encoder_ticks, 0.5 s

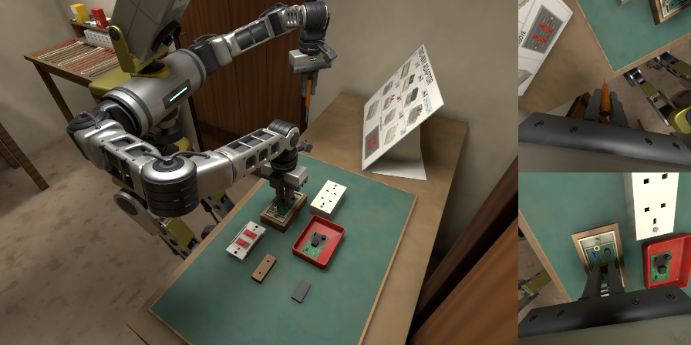R joints 97 21 -103 97 -88 80 -4, 434 -51 64, 4 -3 -100, 98 -18 5, 13. L joints 108 55 -84 108 106 -106 4, 399 240 236, 0 1 -100, -79 -62 -1, 15. Torso joints 365. Base. Camera 618 -555 668, -33 65 -68, 91 41 -5
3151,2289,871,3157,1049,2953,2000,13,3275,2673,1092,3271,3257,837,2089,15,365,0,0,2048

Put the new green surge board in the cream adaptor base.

3138,2298,879,3144,1069,2948,1975,0,3275,2673,1092,3272,3257,836,2089,0,365,0,0,2048
